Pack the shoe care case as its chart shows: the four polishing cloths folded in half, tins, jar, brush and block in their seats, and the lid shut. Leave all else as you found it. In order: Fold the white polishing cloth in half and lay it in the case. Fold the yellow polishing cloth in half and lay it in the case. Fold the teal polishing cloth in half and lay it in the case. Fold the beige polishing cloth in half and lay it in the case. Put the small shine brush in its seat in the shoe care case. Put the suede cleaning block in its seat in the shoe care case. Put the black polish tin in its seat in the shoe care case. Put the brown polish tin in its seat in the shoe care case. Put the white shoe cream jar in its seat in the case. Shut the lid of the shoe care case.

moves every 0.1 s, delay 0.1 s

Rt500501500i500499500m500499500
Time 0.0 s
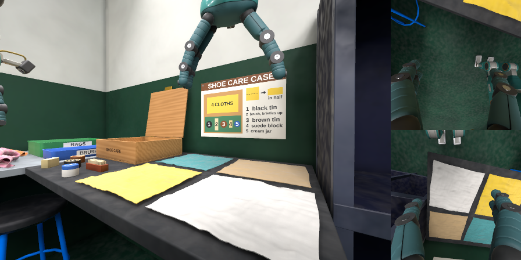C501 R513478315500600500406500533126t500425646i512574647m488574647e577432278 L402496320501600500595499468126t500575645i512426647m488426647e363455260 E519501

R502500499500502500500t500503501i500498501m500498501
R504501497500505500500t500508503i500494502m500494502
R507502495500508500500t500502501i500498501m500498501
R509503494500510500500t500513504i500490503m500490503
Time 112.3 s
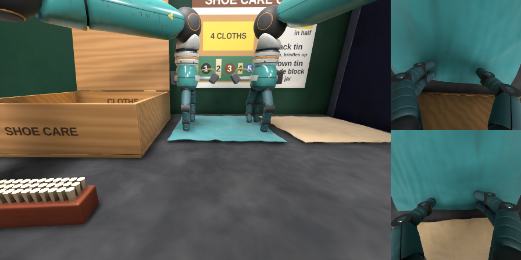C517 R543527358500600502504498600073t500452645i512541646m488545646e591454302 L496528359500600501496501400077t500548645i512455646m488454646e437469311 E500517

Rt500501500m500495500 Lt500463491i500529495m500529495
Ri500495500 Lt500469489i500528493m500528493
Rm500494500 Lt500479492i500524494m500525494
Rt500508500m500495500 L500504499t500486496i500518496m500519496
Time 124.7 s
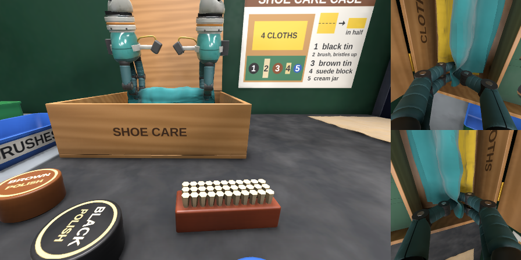C517 R508510363501596529501471596000t500495640i512505644m488507644e569444306 L461511362500596529499529404000t500503641i512493645m488493645e400457299 E500517

R501516513503500500500 L500516513503500500500
R500515512503500500500 L500514511503500500500
R500512509502500500500 L500512508502500500500
R500508506 L500508507
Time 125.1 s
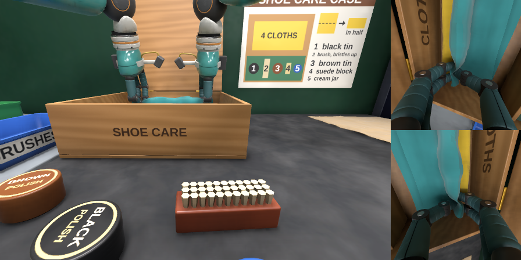C517 R508517369501594533501467594000t500495640i512505644m488507644e567448308 L461518368500594533499533406000t500503641i512493645m488493645e402461301 E500517

R500504503501500500500 L500505503501500500500
hold
hold
R500500500
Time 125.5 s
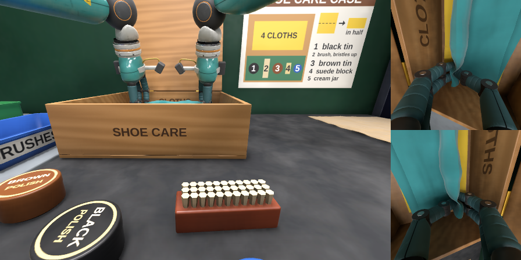C517 R508519371501594534501466594000t500495640i512505644m488507644e566450308 L461520369500594534499534406000t500503641i512493645m488493645e402462301 E500517

hold
Rm500482491 Lt500483490i500518491m500518491
Ri500480490 Lt500486493i500515493m500515493
R500499500501500500500t500517490i500481490m500483491 L500499501501500500500t500488494i500514494m500514494
Rt500510496i500489495m500490496 Lt500494498i500507497m500508497
R501498501502500501500t500496502i500504500m500503500 L500498501501501500500t500507502i500496500m500497500
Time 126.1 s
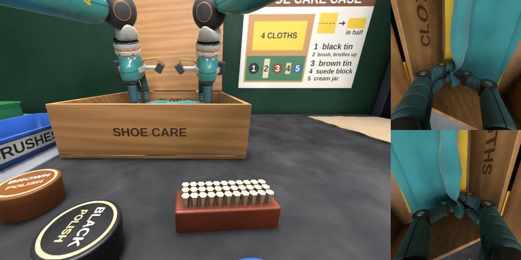C517 R508519371501594535501465594000t500494641i512505645m488507644e567449308 L461520370500594535499535406000t500504642i512493645m488493645e402462301 E500517

R501497502t500489505i500510502m500508502 L500497501502501500500t500513504i500491501m500492501
R500496502502500500500t500486505i500513502m500511502 L500496502502500500500t500515504i500490501m500490501
R499495503502500500500 L500494504502500500500
R500494504503500500500t500495501i500505501m500505501 L499493505503500500500t500505501
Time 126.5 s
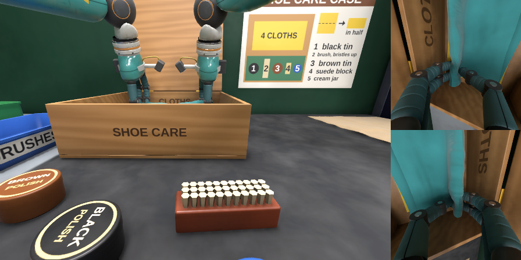C517 R508518372500593538501462593014t500484645i512515647m488515646e568449308 L461518370501593537499537407014t500516645i512485646m488485646e402462301 E500517

R500491504503500500500t500499500i500501500 L500491505503500500500t500501500
R500490503 L500489503502500500500i500499500
R500489501 L500488501
R500489500 L500489499
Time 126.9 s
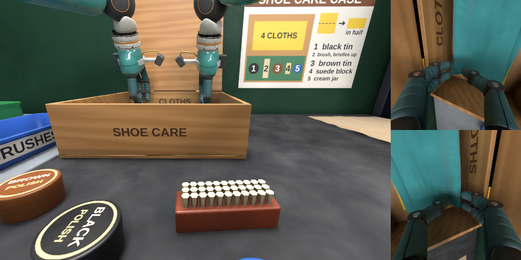C517 R508514373500591540501460591019t500481646i512517647m488518647e568447307 L461514372501591541499541409019t500519646i512482647m488482647e402460301 E500517

R500488499i500501500 L500489499499500500500
R500488498499500500500 L500489498498500500500
R500490497498500500500 L500490498
R500492497498500500500 L500491498499500500500
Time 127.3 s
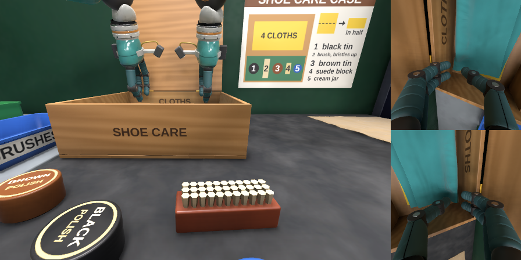C517 R508508372500592539501461592020t500481646i512518647m488518647e568445307 L461509371501592539498539408019t500519646i512482647m488482647e402458300 E500517

R500494497e500494498 L500493497498500500500
R500495498499500500500e499493498 L500496498
Re499496499
L500499500
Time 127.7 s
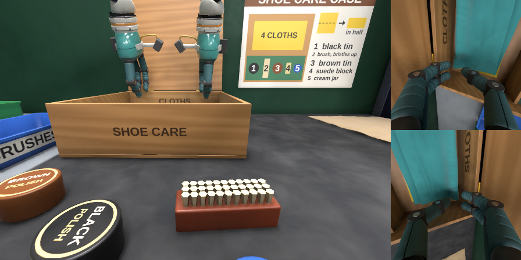C517 R508506371500593538501462593020t500481646i512518647m488518647e568443306 L461506371501593537499537407019t500519646i512482647m488482647e402457300 E500517

hold
hold
R501493495498499500500t500498500i500501500m500502500 L501492495498499500500t500502500i500498500m500498500
R501485489496499500500t500496500i500503500m500504500 L501484490496499500500t500504500i500496500m500496500
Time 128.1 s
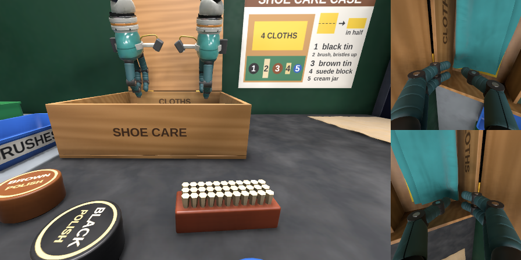C517 R508506371500593537501463593020t500481646i512518647m488518647e568442306 L461506370500593537499537407019t500519646i512482647m488482647e402456300 E500517

R502478484493499500500t500496500i500504500m500504500 L502478484494499500500t500505500i500496500m500496500
R503477481492499499500 L503476480492498500500i500497500m500497500
R504482482493497498500t500495500i500505500m500505500 L504481479492496499500t500505500i500495500m500495500
R506489483493495498500t500497500i500503500m500503500 L506489478493495498500t500503500i500496500
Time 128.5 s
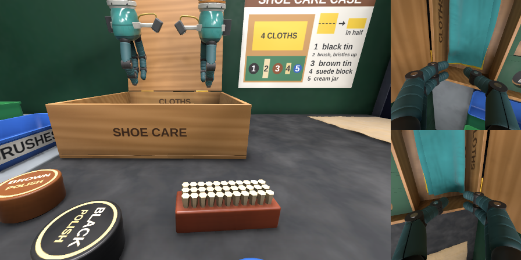C517 R509497363500596528499472596028t500477646i512522647m488522647e570439305 L462497363500596528501528404028t500524646i512478647m488478647e403452300 E500517

R507493484494494499500t500494500i500507500m500507500 L507494477495494498500t500506500i500494500m500493500
R507494484495494498500t500497500i500503500m500503500 L508495477495494498500t500503500i500497500m500496500
R509495484496494498500t500493500i500507500m500507500 L510495478495494498500t500507500i500493500m500493500
R509496485496494498500t500497500i500503500m500503500 L512495479495493498500t500503500i500496500m500497500
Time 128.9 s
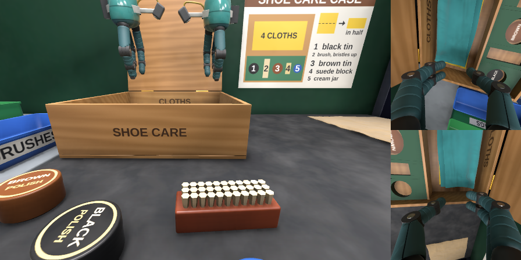C517 R512494356500598520489480597039t500471646i512527647m488527647e573437303 L465494352500598520511520403039t500529646i512473647m488472647e402450299 E500517

R511497486495493498500t500492500i500508500m500508500 L513496478495493498500t500507500i500492500m500493500
R511497487495493498500t500497500i500503500m500503500 L514497479496494498500t500503500i500497500m500497500
R513497489495494498500t500492500i500508500m500508500 L515497479496494498500t500508500i500493500m500492500
R513498489496494498500t500497500i500503500m500503500e510496495 L517498480495494498500t500503500i500497500m500497500e508494502
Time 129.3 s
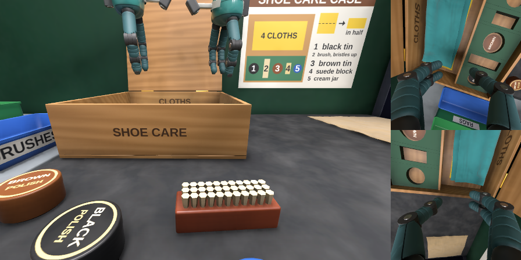C517 R517492350501599513479487597051t500465646i512533647m488533647e578436302 L470492342501599514521513403051t500535646i512466647m488466647e403449300 E500517

R515498491496494498500t500492500i500508500m500508500 L519499481495494498500t500508500i500492500m500492500
R515498492495493498500t500497500i500503500m500503500 L520498481495493498500t500503500i500496500m500497500
R515498495496494498500t500492500i500508500m500508500 L519499482496494498500t500508500i500492500m500492500
R514500497496495499500t500497500i500504500m500504500 L518499484496495498500t500503500i500496500m500496500
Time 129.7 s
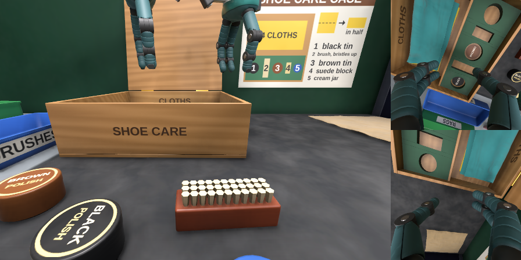C517 R523491346503600507469494595064t500459646i512540647m488540647e582435300 L478491334503600507531506405064t500541646i512460647m488460647e407446301 E500517

R512500498497496499500t500494500i500507500m500507500 L515499488497496499500t500506500i500494500m500494500
R510500499498497499500 L512500492498497499500
Ri500503499 L506500495499498499500
hold
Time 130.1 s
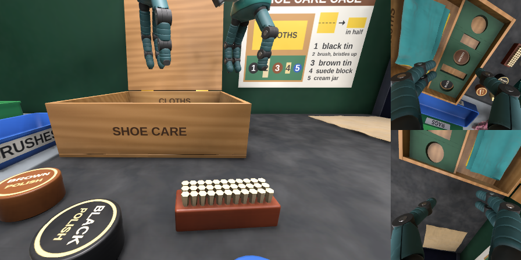C517 R528491345504600503464498593076t500453646i512546647m488546647e586435299 L484491328504600503536502407076t500547646i512454647m488454647e411446303 E500517

R500500500
hold
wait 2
B500499499
B501495494
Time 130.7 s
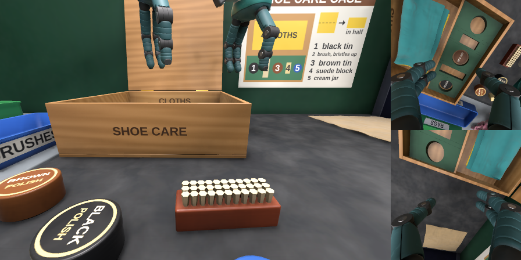C517 R528491345504600503464498593078t500452646i512547646m488547647e586435299 L484491328504600503537501407077t500548646i512453647m488454647e411446303 E500517

B502489488
B503483482
R502500501499500500500 B504478477
R501500500 B505475473
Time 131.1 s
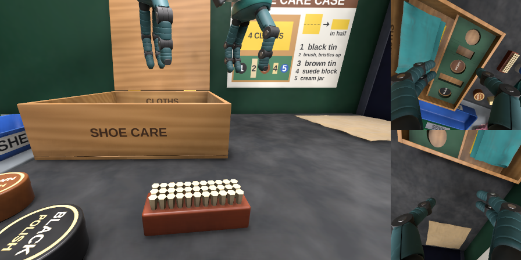C517 R528491345504600503464499593078t500452646i512547646m488547647e584435299 L484491328505600503537501407077t500548646i512453647m488454647e409446302 E500517

B506471468
B506468465
B506466463
L501500500 B507465462
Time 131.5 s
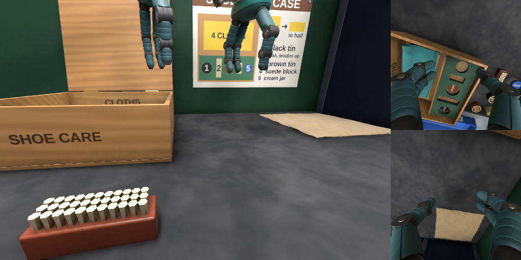C517 R528491345505600502464499593078t500452646i512547646m488547647e582435300 L484491328504600503537501407077t500548646i512453647m488454647e408446301 E500517

B507464461
B506465462
B506467463
B505469466
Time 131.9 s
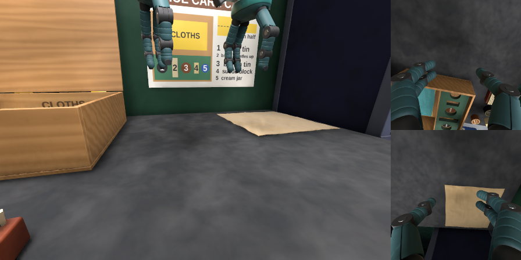C517 R528491345504600502464499593078t500452646i512547646m488547647e582435300 L484491328504600503537501407077t500548646i512453647m488454647e408446301 E500517

B505472470
B505476474
B504481479
B503486484
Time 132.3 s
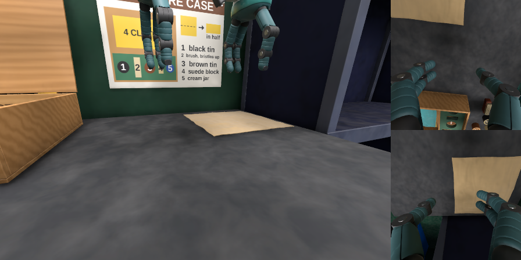C517 R528491345504600503464499593078t500452646i512547646m488547647e583435299 L484491328504600503537501407077t500548646i512453647m488454647e409446302 E500517

B502491490
hold
hold
hold
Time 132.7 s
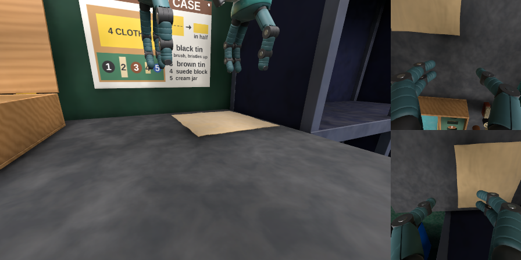C517 R528491345504600502464499593078t500452646i512547646m488547647e585435299 L484491328504600503537501407077t500548646i512453647m488454647e411446303 E500517

R499502505 L499503504
R500506511 L500506509
R499510516 L499509515
R498511520 L499511518
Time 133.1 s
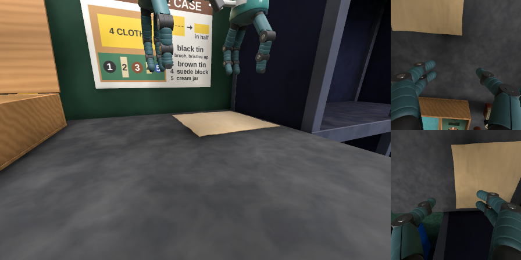C517 R528492348505600502464499593078t500452646i512547646m488547647e584436300 L484492331504600503537501407077t500548646i512453647m488454647e411447303 E500517

R499513522 L499513520
R500514523501499500500 L500514522
R501514523 L502514522500499500500
R502515523 L503515522
